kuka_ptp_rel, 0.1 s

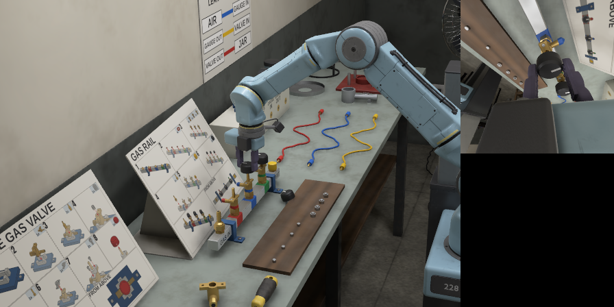R joints 100 43 5 82 -22 64 -96, -14 -588 145, 0 0 -100, -27 -96 0, 36. Torso joints 530. Base. Camera 1588 69 925, -84 -38 -39, -39 92 -5

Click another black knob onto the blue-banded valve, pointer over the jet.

PTP_REL {A1 -0.01, A2 0.17, A3 -0.01, A4 0.09, A5 0.07, A6 -0.30, A7 0.12}
GRIP(0.0)
